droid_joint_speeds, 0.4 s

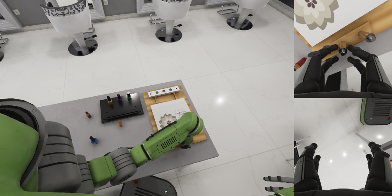R joints 60 -26 74 59 129 136 -22, 268 -527 149, 0 0 -100, -1 100 0, 126, tips 18 -74 147, 18 74 147, -18 74 147, -18 -74 147. L joints -45 -8 38 70 136 126 -90, 365 -84 60, 0 0 -100, 0 -100 0, 23, tips 18 19 147, 18 -20 147, -18 -19 146, -18 21 146. Torso joints 798. Base. Head 16 56. Camera 100 18 832, 53 16 -83, 28 -96 0

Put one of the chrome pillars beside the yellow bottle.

[0.00, 0.00, 0.00, 0.00, 0.00, 0.00, 0.00, 0.00, 0.000, 0.000, 0.000, 0.000, 0.000, 0.000, 0.000, 0.000, 0.000, 0.000, 0.000, 0.000, 0.00, 0.00, 0.00, 0.00, 0.00, 0.00, 0.00, 0.92, 0.000, -0.009, -0.001, 0.000, 0.011, 0.000, 0.000, 0.017, 0.000, 0.000, -0.014, 0.000, 0.000, 0.000, 0.000, 0.000, 0.00, 0.00]
